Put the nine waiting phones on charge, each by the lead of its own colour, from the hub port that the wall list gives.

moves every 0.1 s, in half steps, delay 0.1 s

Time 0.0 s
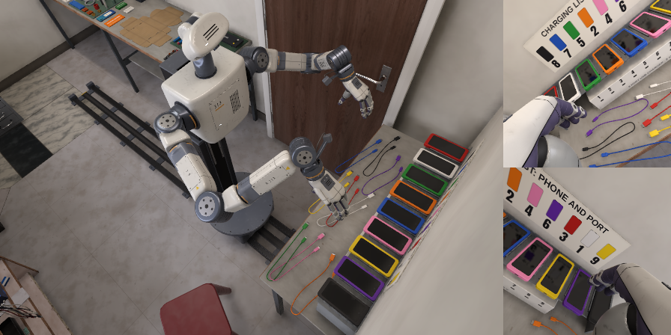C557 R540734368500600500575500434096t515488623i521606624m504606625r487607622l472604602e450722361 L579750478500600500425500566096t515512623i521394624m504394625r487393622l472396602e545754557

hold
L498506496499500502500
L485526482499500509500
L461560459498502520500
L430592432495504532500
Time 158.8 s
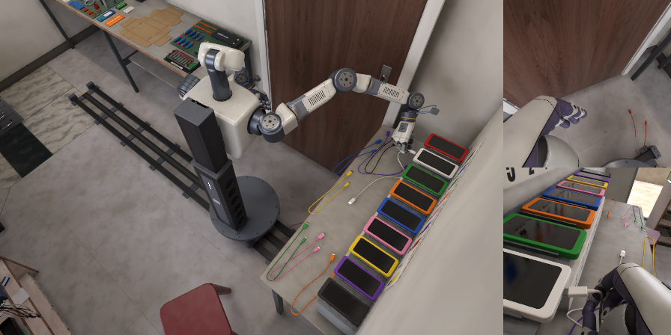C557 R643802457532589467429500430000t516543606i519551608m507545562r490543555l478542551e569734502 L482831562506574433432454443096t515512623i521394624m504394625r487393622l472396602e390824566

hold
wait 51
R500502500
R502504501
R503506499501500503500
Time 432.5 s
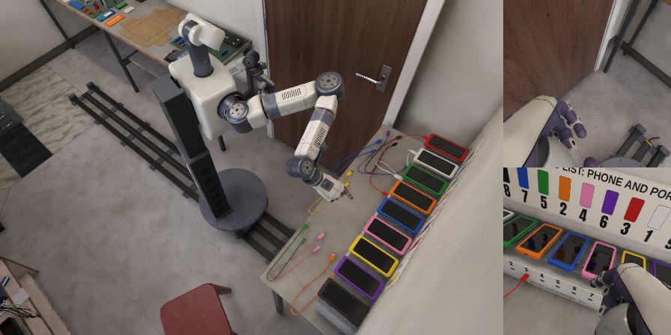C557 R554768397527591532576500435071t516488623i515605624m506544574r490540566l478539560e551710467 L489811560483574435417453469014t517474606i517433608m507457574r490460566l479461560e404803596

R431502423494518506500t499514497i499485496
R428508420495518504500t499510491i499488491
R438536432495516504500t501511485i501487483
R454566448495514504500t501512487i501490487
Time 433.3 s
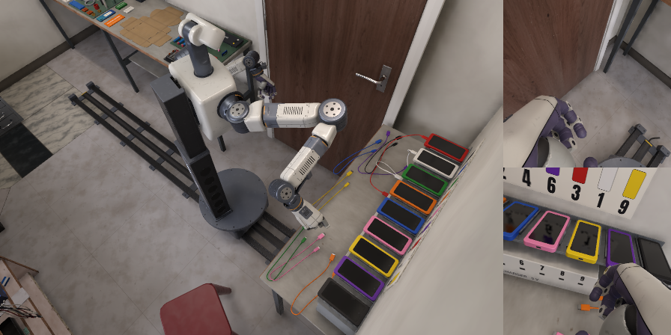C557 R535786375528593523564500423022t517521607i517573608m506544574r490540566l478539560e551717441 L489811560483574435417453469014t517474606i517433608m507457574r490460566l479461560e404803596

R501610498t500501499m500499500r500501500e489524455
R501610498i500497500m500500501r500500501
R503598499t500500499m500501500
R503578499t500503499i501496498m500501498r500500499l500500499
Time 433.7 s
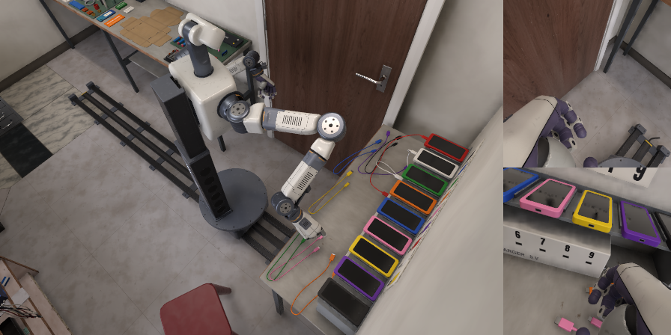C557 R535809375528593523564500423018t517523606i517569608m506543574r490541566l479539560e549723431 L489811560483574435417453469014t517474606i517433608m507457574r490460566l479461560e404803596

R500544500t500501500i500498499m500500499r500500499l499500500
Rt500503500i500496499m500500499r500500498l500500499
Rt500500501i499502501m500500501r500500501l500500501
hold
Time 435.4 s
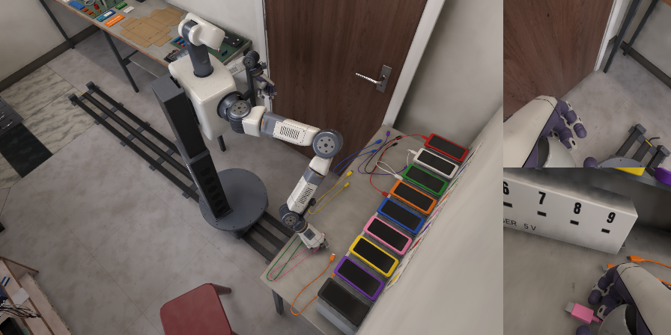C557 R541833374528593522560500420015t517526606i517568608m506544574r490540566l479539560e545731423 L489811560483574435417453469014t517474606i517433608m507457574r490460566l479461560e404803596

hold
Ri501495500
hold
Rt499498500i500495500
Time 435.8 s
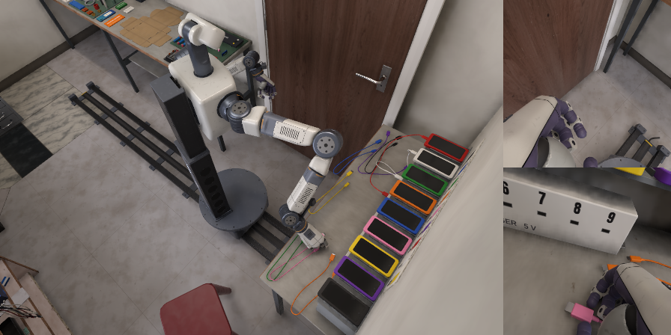C557 R541833374528593521560500420009t518530606i518563608m506544574r490540566l479539560e545731423 L489811560483574435417453469014t517474606i517433608m507457574r490460566l479461560e404803596

Rt499497500i500495500
Ri500495500
Ri501495501
Ri501495500
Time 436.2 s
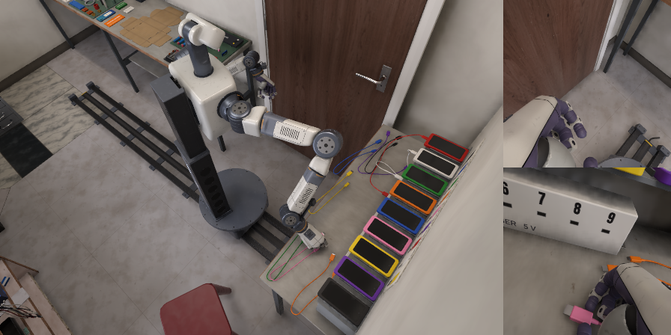C557 R541833373529593521560500420008t517528606i518557608m506544574r490540566l479539560e545731423 L489811560483574435417453469014t517474606i517433608m507457574r490460566l479461560e404803596

Rt500501500i500499499r500500499l500500499
Rt500505499i500498498m500500498r500500498l500500498
Rt501508498i501496497m500500497r500500497l501500497
Ri501494496m500500497r500500497
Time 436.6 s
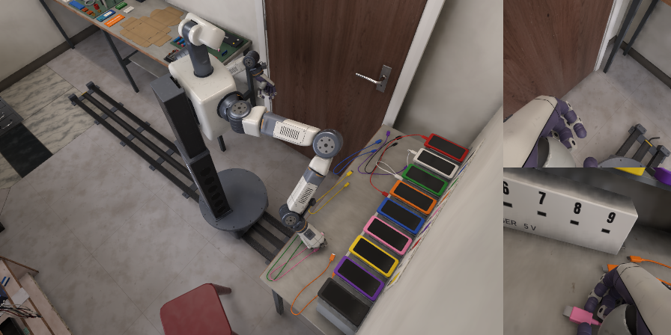C557 R541833374528593521560500420006t518530606i519557608m506544572r490540565l479539558e545731423 L489811560483574435417453469014t517474606i517433608m507457574r490460566l479461560e404803596

R500500500m500500497r500500497l501501497
R501496498m500500497r500500497
R501488498t499503497m500500497r500500497l500500498e502490501
R502478501t498500498i501494497m500500497r500500497l500500498e505486507
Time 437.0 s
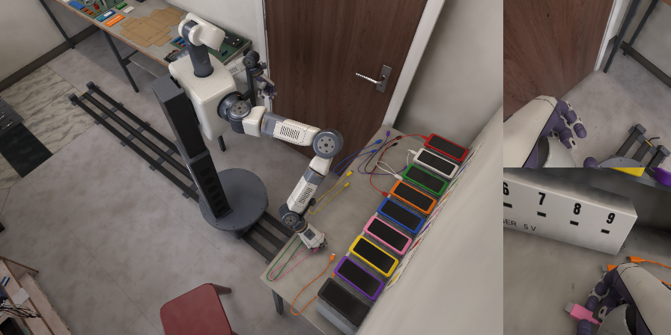C557 R541833373528593521560500420004t519532607i518558608m506544569r490540561l479540555e546731423 L489811560483574435417453469014t517474606i517433608m507457574r490460566l479461560e404803596

R499470502t498498499i501496498m500500497l500500498e506484513 Le498500499
R499462502i501495498m500500497r500501498l500501498
R500468500m500501498
R500482500t501503499i501495498r499501499l500501499
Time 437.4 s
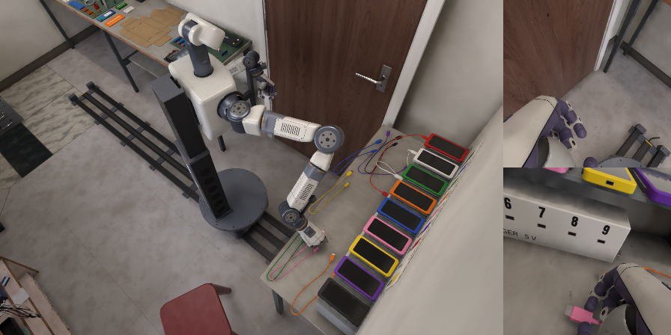C557 R541826374528593521560500420006t517529606i519557608m506544565r491541559l479540553e547728426 L489811560483574435417453469014t517474606i517433608m507457574r490460566l479461560e404803596

hold
R500500500
hold
R510488510500508500500
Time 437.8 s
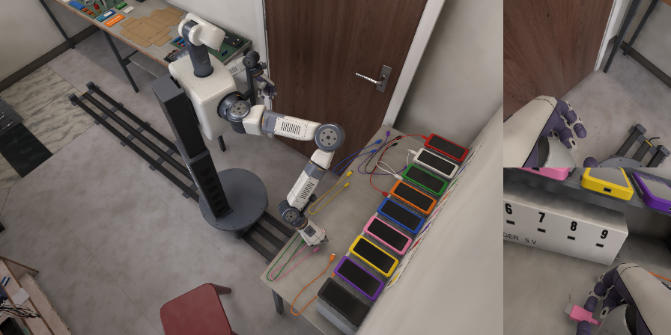C557 R541825374529593522560500420006t518530607i519557609m506545565r490541558l478541552e547727427 L489811560483574435417453469014t517474606i517433608m507457574r490460566l479461560e404803596

R525466528500520500500
R540456543500530500500
R546464549498536499500t499502498r500501500
R547480547498538499500t499503498i501494497r500501499e510448587
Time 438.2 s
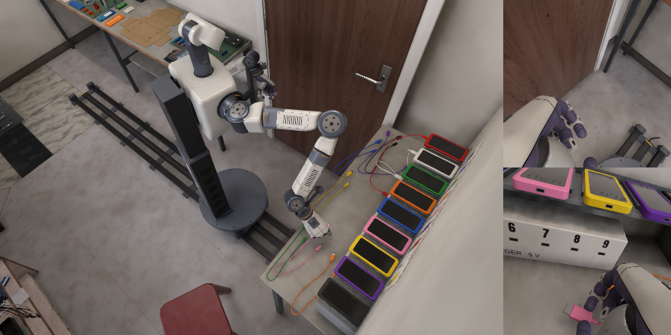C557 R546818380532593517547500412006t518530607i519557609m506545565r490541558l478541552e550721437 L489811560483574435417453469014t517474606i517433608m507457574r490460566l479461560e404803596

R544494544500538500500t499501498i501495497
R545498542500538500500
R544500544499538502500
R546500545499538502500t500502499
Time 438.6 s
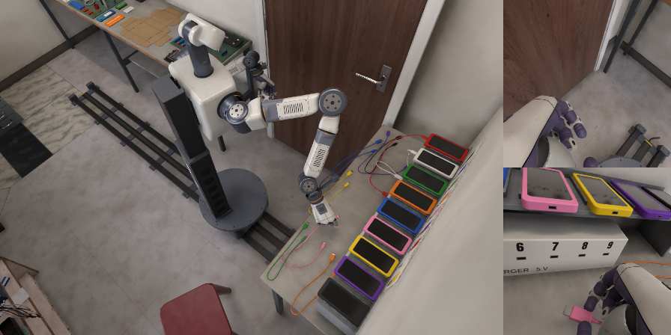C557 R556817388536593507521499402006t517530606i519557608m506545565r490542557l478541552e551712455 L489811560483574435417453469014t517474606i517433608m507457574r490460566l479461560e404803596

R546500545499538502500
R544500544500538500500r500500501
R544500544500538500500
R545500542499538502500i500494497
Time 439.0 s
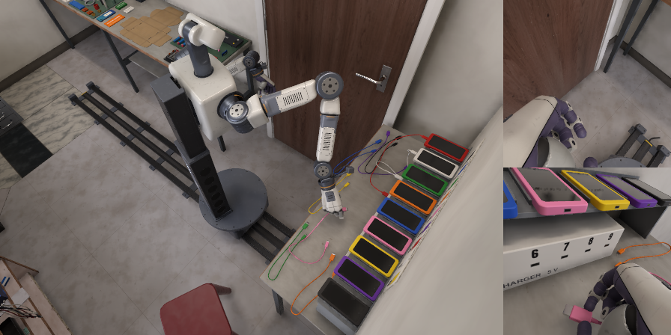C557 R565817397536593497494499400006t518530606i519557608m506545565r490542558l478541552e550710473 L489811560483574435417453469014t517474606i517433608m507457574r490460566l479461560e404803596

R546502545499538502500i500495498
R546500545500538500500i501494497
R545500542500538500500t500503498r500501499
R545500542499538502500t500504498i501493496m500500499r500501498l500500499
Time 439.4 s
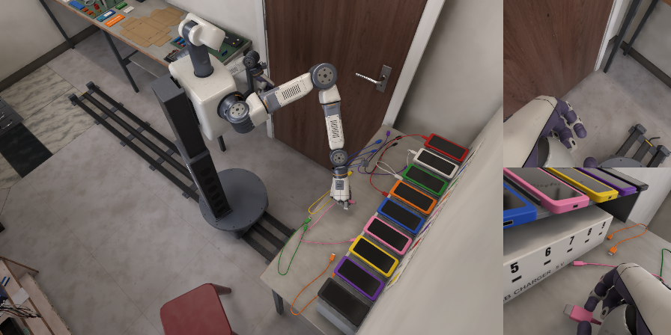C557 R576817407533593486463499407006t518531606i519557609m506545565r490542558l478541552e545716493 L489811560483574435417453469014t517474606i517433608m507457574r490460566l479461560e404803596

R545502542499538502500i501492496e486548545
R548504541500538500500t500505497i502491495l500501499
R553508537500538500500i502490494m500500499
R554514519499530502500
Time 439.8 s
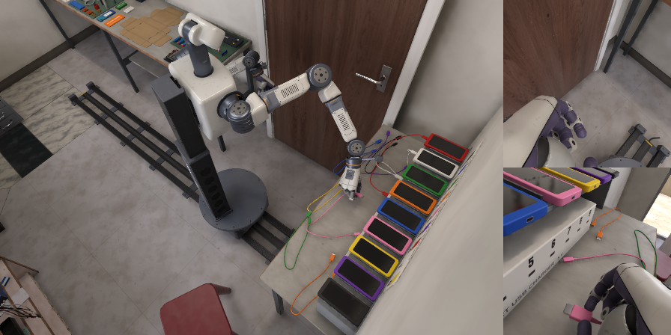C557 R584817415529593478442498419005t518532607i519558609m506545564r490543556l478542551e543724499 L489811560483574435417453469014t517474606i517433608m507457574r490460566l479461560e404803596

R553526496501518503500
R539528481502508501500
R520516486i502491495
Rt499501498i501493496
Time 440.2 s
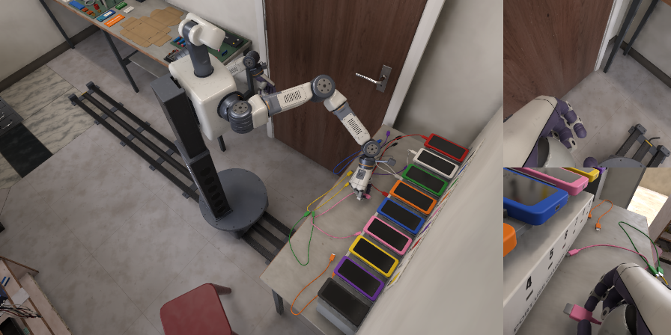C557 R594822414524594475432498426005t518532607i518558609m506545563r490543556l478542551e546733493 L489811560483574435417453469014t517474606i517433608m507457574r490460566l479461560e404803596

Rt499500498i501494497
Rm500500501r500500501l501499501
hold
Ri501494497m500500502
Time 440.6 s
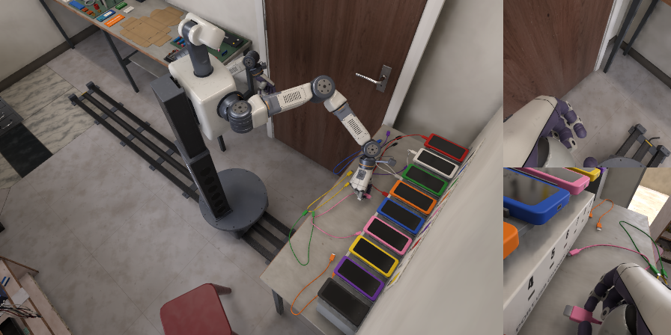C557 R594822414525594475433498426006t517530606i518557609m506545563r490543557l478541552e546734492 L489811560483574435417453469014t517474606i517433608m507457574r490460566l479461560e404803596

R501500498
hold
hold
hold
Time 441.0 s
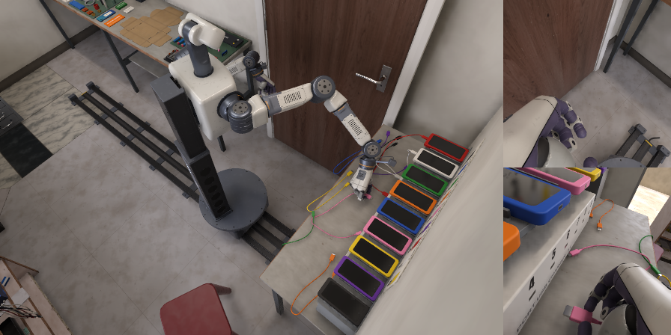C557 R594822414525594475433498426006t517530606i518557609m506545565r490543557l479541552e547734492 L489811560483574435417453469014t517474606i517433608m507457574r490460566l479461560e404803596

hold
hold
hold
hold
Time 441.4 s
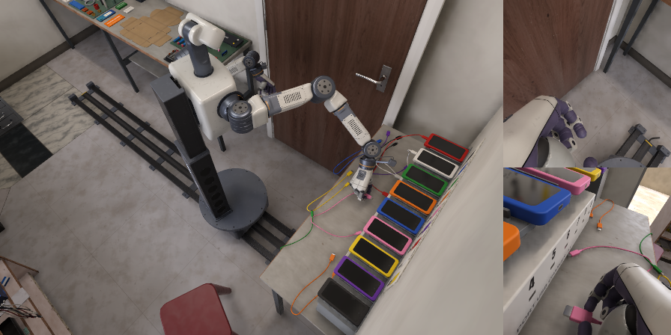C557 R594822414525594475433498426006t517530606i518557609m506545565r490543557l479541552e547734492 L489811560483574435417453469014t517474606i517433608m507457574r490460566l479461560e404803596

hold
hold
hold
hold
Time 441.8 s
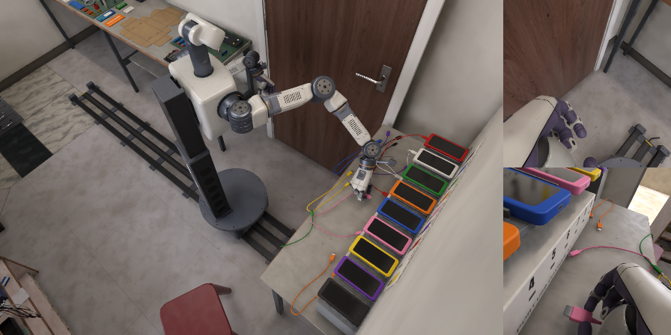C557 R594822414525594475433498426006t517530606i518557609m506545565r490543557l479541552e547734492 L489811560483574435417453469014t517474606i517433608m507457574r490460566l479461560e404803596

hold
hold
hold
hold
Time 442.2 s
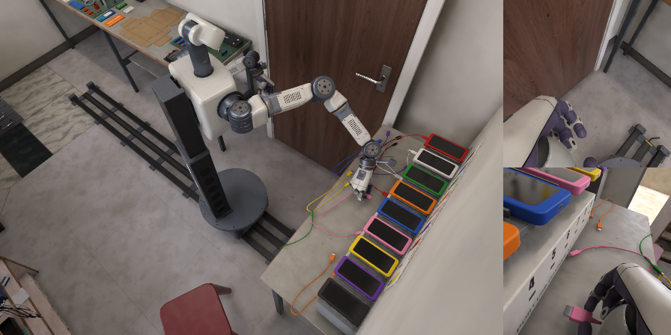C557 R594822414525594475433498426006t517530606i518557609m506545565r490543557l479541552e547734492 L489811560483574435417453469014t517474606i517433608m507457574r490460566l479461560e404803596

hold
hold
hold
R519500483500504500500
